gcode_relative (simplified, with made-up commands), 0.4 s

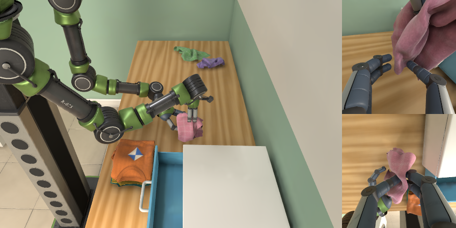R 560 75 963, 0 0 -100, 0 -100 0, 0, tips 0 -4 141, 12 8 145, -12 7 145. L 534 113 872, 82 -40 -41, -44 -90 0, 32, tips 0 25 145, 12 -24 146, -12 -24 146. Base. Camera 505 -779 1765, -3 74 -67, 100 3 -1

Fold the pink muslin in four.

T2 G91 G1 X-0.5 Y-1.9 Z0.0 A0.0 B0.0 C0.0 S18.6
T2 M100 (thumb) 0.0 -4.6 0.0
T2 M100 (index) 0.0 5.8 0.0
T2 M100 (middle) 0.0 5.8 0.0
